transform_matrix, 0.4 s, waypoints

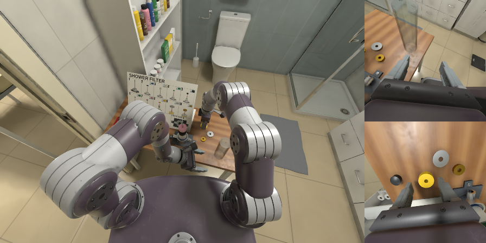R 521 -141 48, 1 0 -100, -97 25 -1, 64. L 256 -101 108, 5 -79 -62, -100 -6 -1, 78. Base. Head 0 56. Camera 13 -1 817, 56 0 -83, 0 -100 0
right matrix: -0.252 -0.968 0.006 0.521 -0.968 0.252 -0.005 -0.141 0.003 -0.007 -1.000 0.048; gripper: 0.064
left matrix: 0.031 -0.998 0.054 0.256 -0.615 -0.062 -0.786 -0.101 0.788 -0.009 -0.616 0.108; gripper: 0.078
base: 0.000 0.000 0.000
head: -0.002 0.978

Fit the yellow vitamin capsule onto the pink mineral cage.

right matrix: -0.262 -0.965 0.006 0.519 -0.965 0.262 0.001 -0.141 -0.003 -0.006 -1.000 0.016
left matrix: 0.031 -0.998 0.054 0.255 -0.615 -0.061 -0.786 -0.101 0.788 -0.008 -0.616 0.109
head: -0.001 0.976
